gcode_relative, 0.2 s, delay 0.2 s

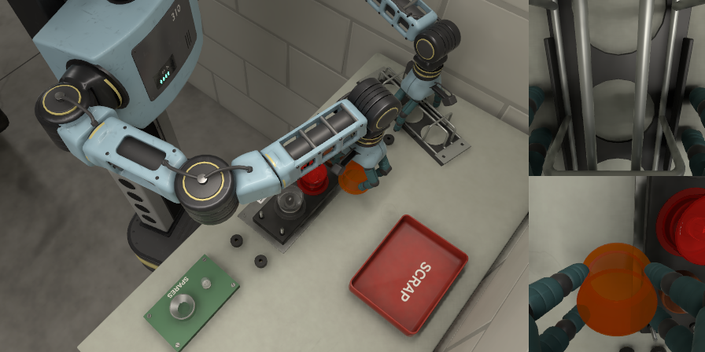R 535 -28 90, -1 0 -100, -95 31 1, 39, tips 19 -28 130, 19 28 131, -19 30 131, -19 -30 131. L 598 233 15, 0 0 -100, -55 -84 0, 107, tips 19 62 131, 19 -62 131, -19 -62 131, -19 62 131. Base. Camera 596 -530 927, -24 44 -87, 91 40 -5

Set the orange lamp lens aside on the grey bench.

T1 G91 G1 X3.3 Y-2.7 Z-15.6 A0.0 B0.0 C0.0 S24.2
T2 G91 G1 X0.0 Y0.0 Z0.0 A0.0 B0.0 C0.0 S107.5
